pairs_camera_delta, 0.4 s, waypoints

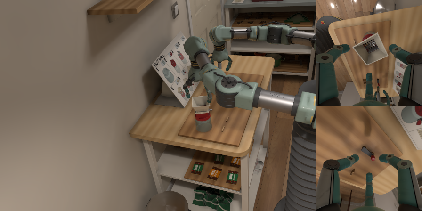R 355 -196 1667, 20 71 67, 21 -70 68, 56, tips 0 -37 146, 31 18 146, -31 18 146. L 196 -51 1336, 18 79 58, -98 11 16, 103, tips 0 60 147, 52 -30 146, -52 -30 146. Base. Camera 986, -18 -79 -58

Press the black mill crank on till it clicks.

R: position x=+10 y=+1 z=+20 rotation rx=+2.3 ry=+10.8 rz=+6.7 grip=+1 thumb thumb_x=+0 thumb_y=+0 thumb_z=+0 index index_x=+0 index_y=+0 index_z=+0 middle middle_x=+0 middle_y=+0 middle_z=+0 | L: position x=+0 y=-1 z=+0 rotation rx=-0.1 ry=+0.0 rz=+0.1 grip=-1 index index_x=+0 index_y=+0 index_z=+0 middle middle_x=+0 middle_y=+0 middle_z=+0 | base forward=+0 left=+0 turn_left=+0.0
